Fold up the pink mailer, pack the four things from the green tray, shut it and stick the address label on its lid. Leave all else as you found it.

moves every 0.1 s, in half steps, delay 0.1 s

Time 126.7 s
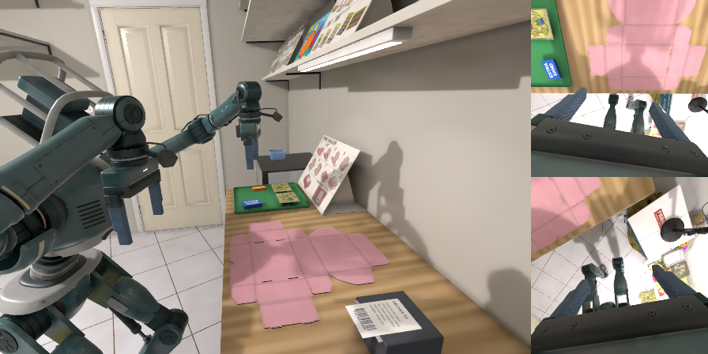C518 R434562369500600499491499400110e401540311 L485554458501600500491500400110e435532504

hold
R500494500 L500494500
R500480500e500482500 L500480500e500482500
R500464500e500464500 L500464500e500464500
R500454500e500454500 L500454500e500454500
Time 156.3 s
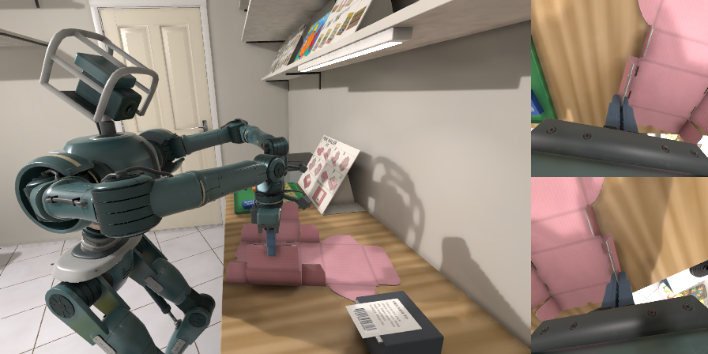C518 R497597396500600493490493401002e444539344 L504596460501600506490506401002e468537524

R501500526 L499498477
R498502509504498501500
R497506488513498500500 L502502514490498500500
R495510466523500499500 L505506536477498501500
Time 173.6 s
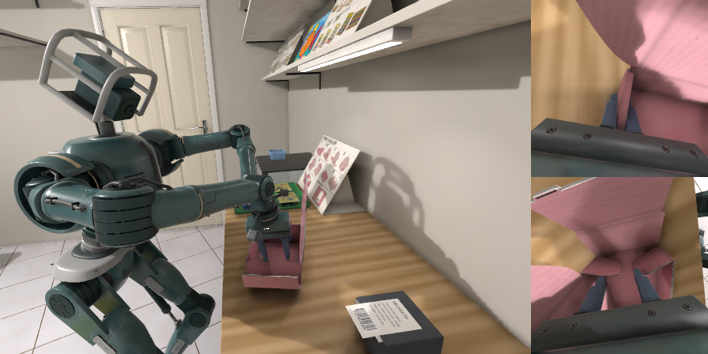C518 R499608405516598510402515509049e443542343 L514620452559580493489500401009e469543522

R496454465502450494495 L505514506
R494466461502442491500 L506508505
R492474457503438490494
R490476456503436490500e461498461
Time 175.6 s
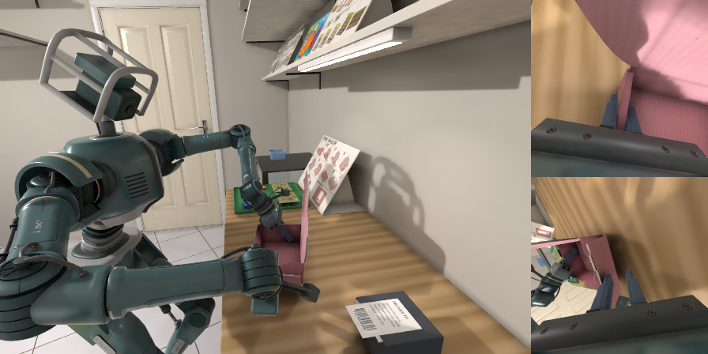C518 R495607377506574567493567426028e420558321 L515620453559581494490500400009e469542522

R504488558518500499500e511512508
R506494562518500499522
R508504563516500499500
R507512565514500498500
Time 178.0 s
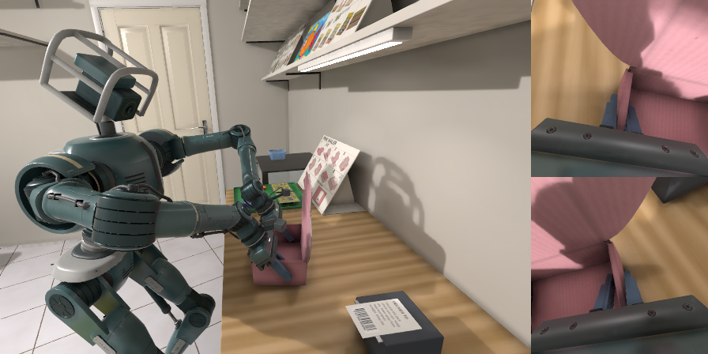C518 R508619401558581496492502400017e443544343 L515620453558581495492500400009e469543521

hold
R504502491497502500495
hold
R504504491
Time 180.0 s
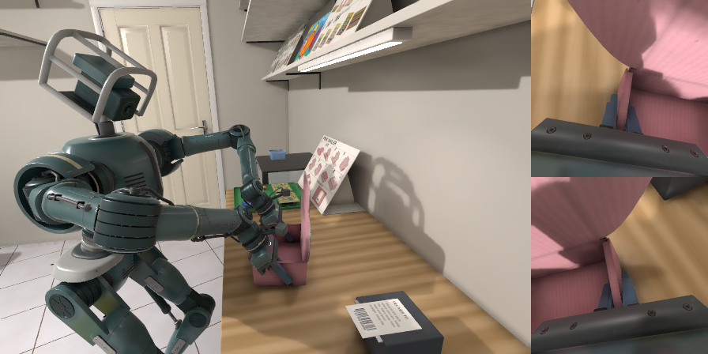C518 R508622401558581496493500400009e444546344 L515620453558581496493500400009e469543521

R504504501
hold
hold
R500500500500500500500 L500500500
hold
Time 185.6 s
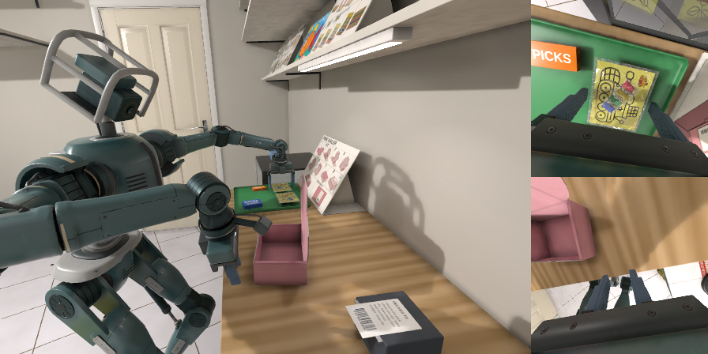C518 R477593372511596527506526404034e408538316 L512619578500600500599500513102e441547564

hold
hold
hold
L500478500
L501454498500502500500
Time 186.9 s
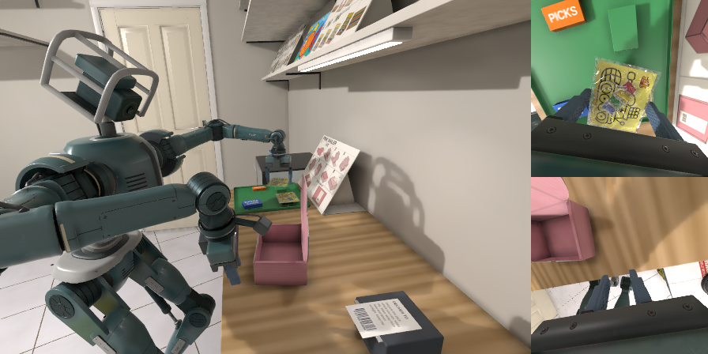C518 R477593372511596527506526404034e408539316 L508602546500600501596500471095e436540566

L482490363499552502500
L481490364497552500500
L482490363497552500500e545480459
L483490365499550502500e550474450
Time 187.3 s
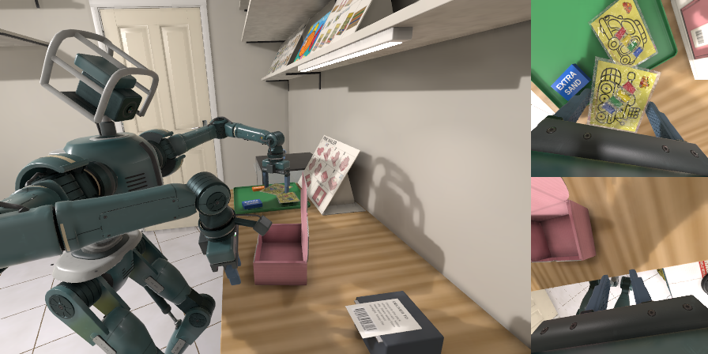C518 R477593372511596527506526404034e408538316 L504600516500600500577500436095e442537561

L484490367500550500500
L485492362498552499500
L488494364497550500500
L491496364499550502500e557488410
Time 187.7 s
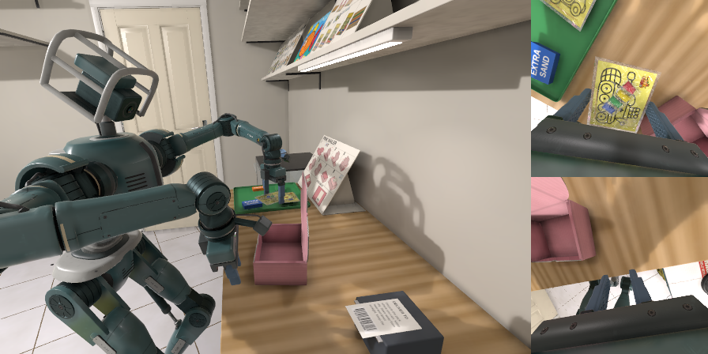C518 R477593372511596527506526404034e408538316 L500598487501600501548500412095e454533548

L495500365500548500500e554492400
L499502363498548499500e548500394
L503506365498546499500e542506387
L506510368498542499500e532510382
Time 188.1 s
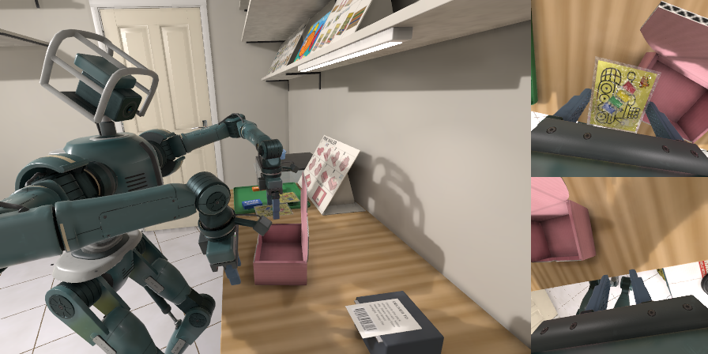C518 R477593372511596527506526404034e408538316 L499598457500600501513501401095e466532527

L511516381498532499500
L513520398498522499500
L513520425498510499500
L511516451
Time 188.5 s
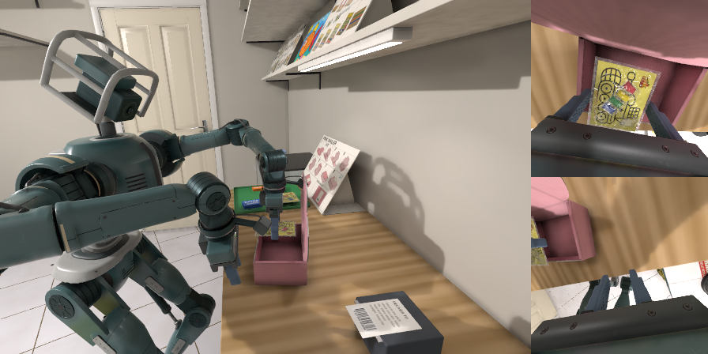C518 R477593371511596527506526404034e408539316 L501602432500600500491500400095e471535502

L509508477
L504504495500500500500
hold
hold
hold
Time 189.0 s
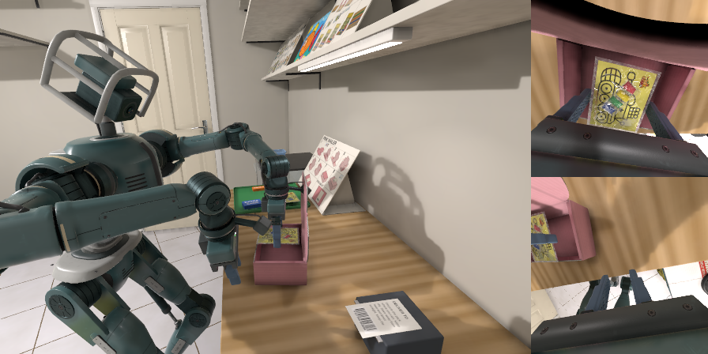C518 R477593372511596527506526404034e408539316 L502604428500600500491500400095e471538495

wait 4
L506510499500498500500
L510522497
L510544497500498500500
L507562498500496500500
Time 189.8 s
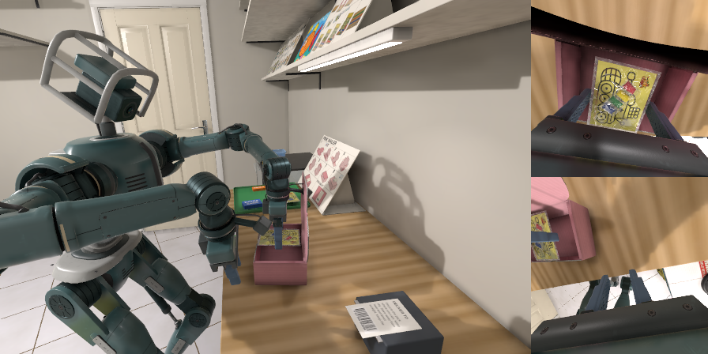C518 R477593372511596527506526404034e408539316 L503606428500600500492500400095e471539494

L504568498
L501564498
L500548500
L500528500498500499514
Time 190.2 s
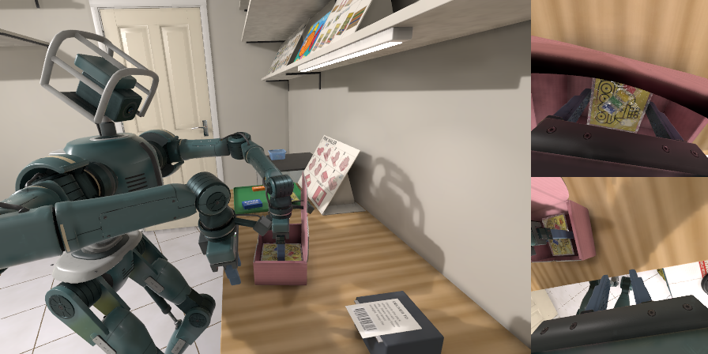C518 R477593372511596527506526404034e408539316 L504619427500600500493500400095e472547492

L500510500498500499512
hold
hold
L500500500
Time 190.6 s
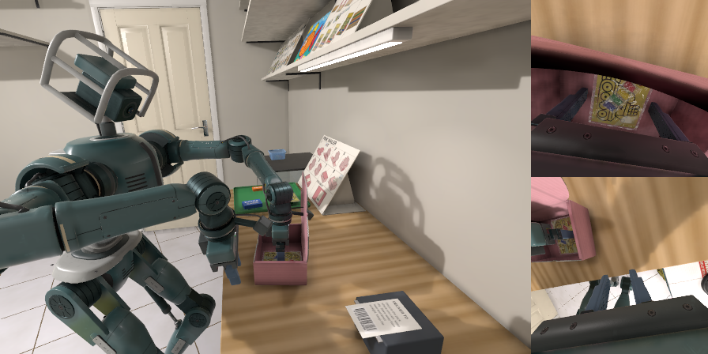C518 R477593372511596527506526404034e408539316 L504623427500600500493500400107e472549492

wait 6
L498476499
L497446500
L496420505
L494412515502496501494e496444519
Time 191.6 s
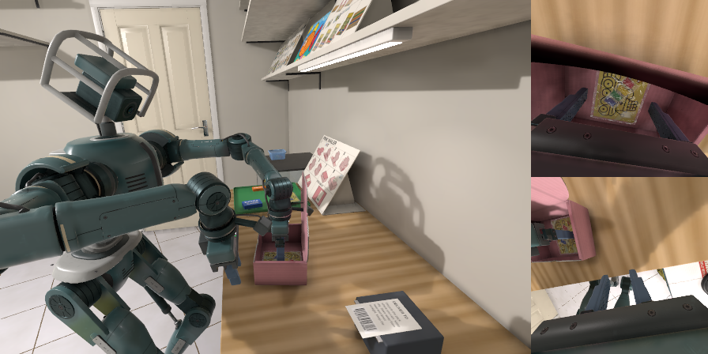C518 R477593372511596527506526404034e408539316 L504617427501600500493500400107e472546493

L493424540502488501500
L493444570500480500490
L490466602500472500500
L488482623500466500494
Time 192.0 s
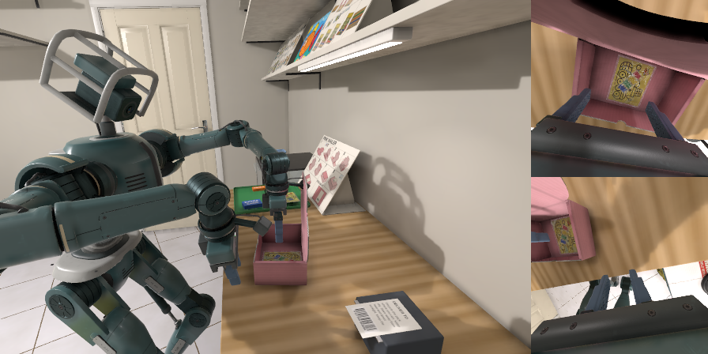C518 R477593371511596527506526404034e408538316 L503601436501600500502500400093e471535503

L490494632502460501500
L494498632500456503500e464490610
L503500631502452501500e457494602
L508502630502448501503e454500593
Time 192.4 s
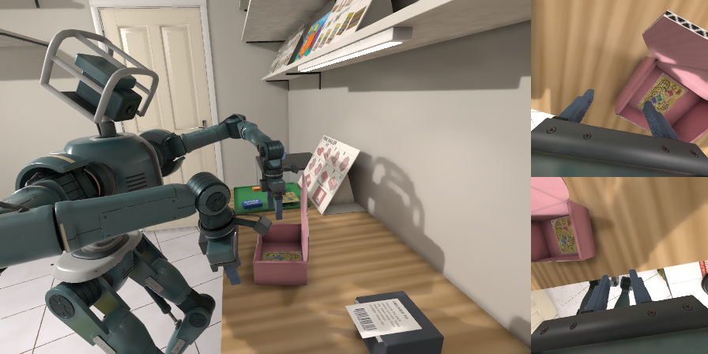C518 R477593372511596527506526404034e408538316 L501599463500600500530500405087e465532528

L515504628502442501500e454508583
L522506625500438500508e455512571
L527508625500434500500e455510561
L530510624502432501506
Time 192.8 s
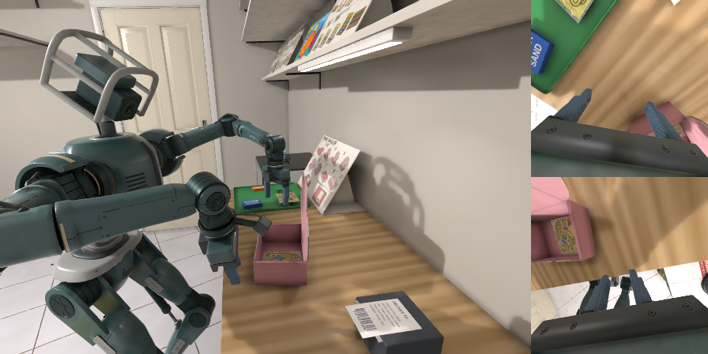C518 R477593372511596527506526404034e408538316 L504599491500600500567500426095e455533547

L531510623502432501500
L531510623503432500506
L531510623503432500500
L530510621502434501503
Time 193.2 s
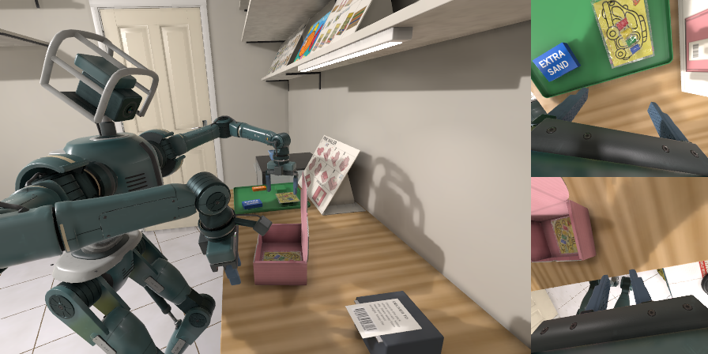C518 R477593372511596527506526404034e408538316 L511601518500600500595500468107e447536556

L525508601500446500500e490504510
L518504573501460498500
L510500537501478498500
L503502512
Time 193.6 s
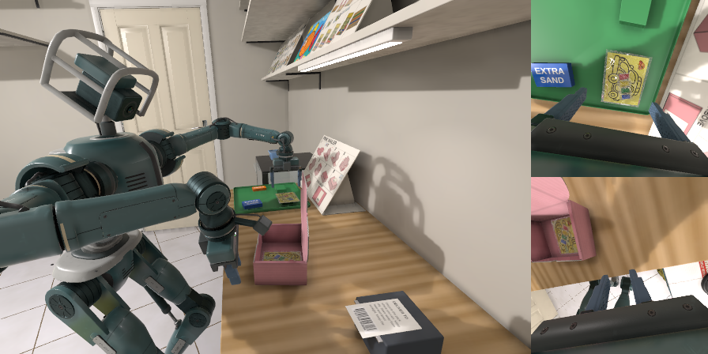C518 R477593372511596527506526404034e408538316 L516603540500600499600501510110e445538559

hold
hold
hold
hold
L502520501
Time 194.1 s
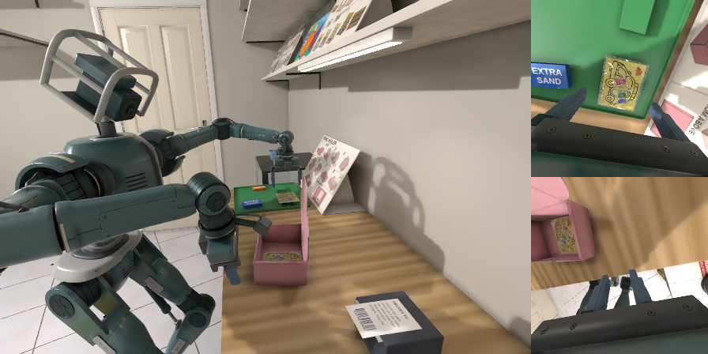C518 R477593372511596527506526404034e408538316 L517603541500600500599500513110e445538559

L504542505
L502560507
L502562504
L500550503
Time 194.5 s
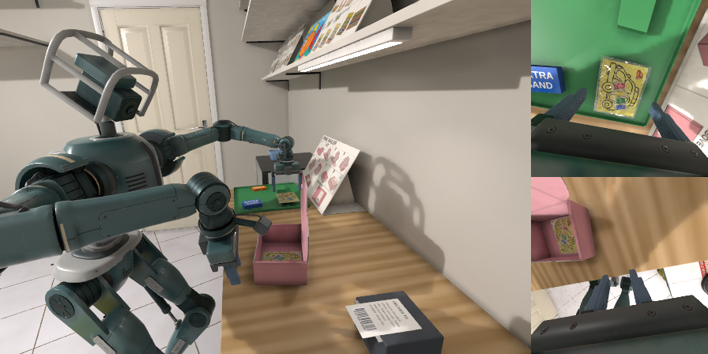C518 R477593372511596527506526404034e408538316 L517611542499600500599501512110e446541559

L500536500501500498481
L500520500
L500506500500500500500
L500500500
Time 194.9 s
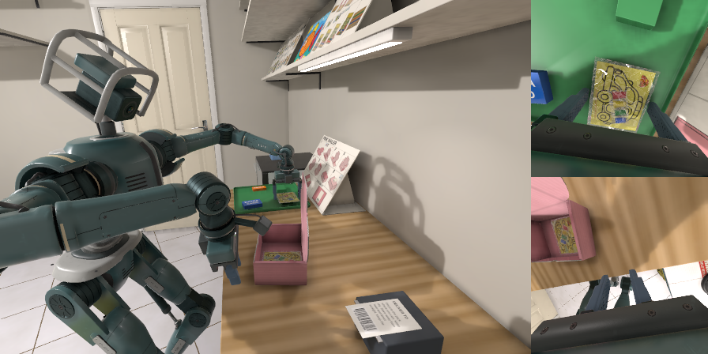C518 R477593372511596527506526404034e408538316 L517620542500600500599500512099e447544558

hold
hold
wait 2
L500478500
L500454497
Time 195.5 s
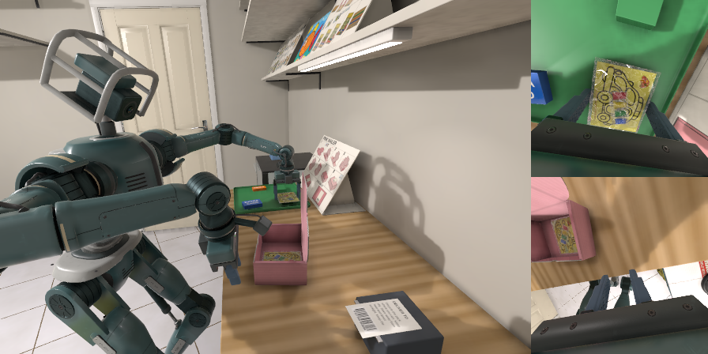C518 R477593372511596527506526404034e408538316 L517619542500600500599500513095e447544558

L497436488500506500500
L493434470500518500500
L483448435500538500500e501472496
L476466405499554502500
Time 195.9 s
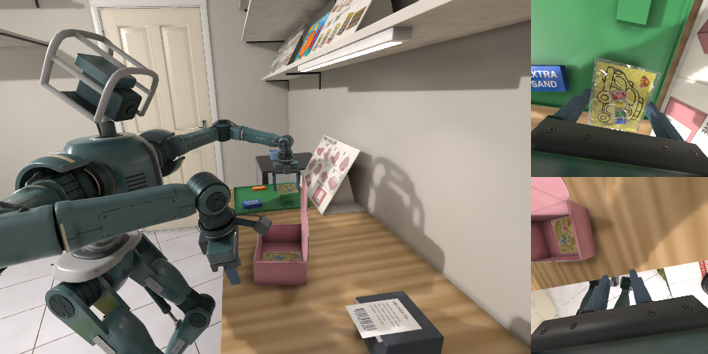C518 R477593372511596527506526404034e408538316 L516606537501600500600499503095e445540559

L472478387499564502500
L469484380499566502500
L467486376500568500500
L467486376500570500500e533478459
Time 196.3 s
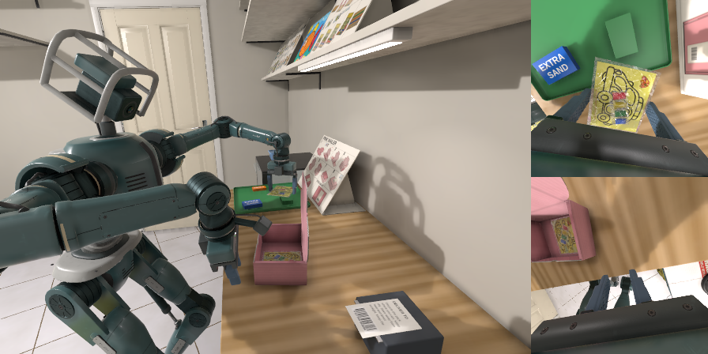C518 R477593372511596527506526404034e408538316 L510601512500600500590500456095e448536556

L469486377499570502500
L470486379499568502500
L476490375499564502500
L481494371497562500500
